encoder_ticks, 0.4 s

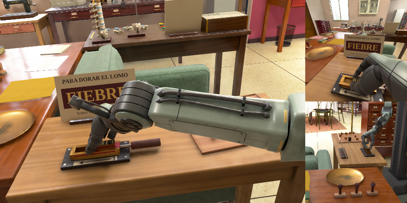R joints -58 16 76 -32 -52 92, 493 533 827, 13 55 -83, 98 -20 2, 7, tips 19 37 149, 22 74 150, 8 54 76, -13 52 68. Torso joints 696. Camera -24 452 1213, 86 -15 -49, -21 -98 -7
1389,2232,2910,1686,1452,3091,7,19,37,149,22,74,150,8,54,76,-13,52,68,696

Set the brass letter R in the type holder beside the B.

1389,2230,2925,1693,1440,3081,16,19,31,148,20,83,150,8,54,79,-13,51,71,696
